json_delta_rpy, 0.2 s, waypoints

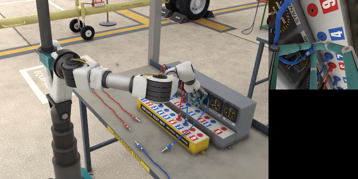R 696 -337 136, 52 8 -85, -56 78 -26, 10, tips 0 -13 199, 6 3 197, -12 8 199. Base. Camera -408 -1311 1020, 49 72 -49, 83 -56 1

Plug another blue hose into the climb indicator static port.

{"arm": {"position": {"x": -2.9, "y": -2.1, "z": -9.8}, "rotation": {"roll": -1.6, "pitch": -2.7, "yaw": 0.1}, "grip": 0.00, "thumb": {"thumb_x": 0.0, "thumb_y": 4.1, "thumb_z": -1.2}, "index": {"index_x": -3.0, "index_y": -1.6, "index_z": -1.3}, "middle": {"middle_x": 6.8, "middle_y": -4.8, "middle_z": -2.3}}}
